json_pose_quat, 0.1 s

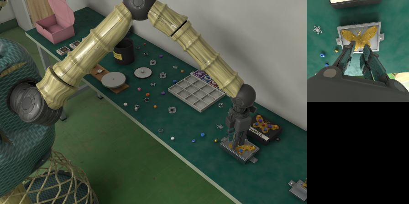R 537 -789 875, 1 0 -100, -51 -86 -1, 24. Camera -355 -1189 1923, 55 51 -66, 65 -76 -5
{"arm": {"position": [0.537, -0.789, 0.875], "rotation": [0.004, -0.965, 0.263, -0.004], "gripper": 0.024}}

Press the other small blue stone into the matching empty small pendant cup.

{"arm": {"position": [0.524, -0.755, 0.872], "rotation": [0.002, -0.943, 0.332, -0.001]}}
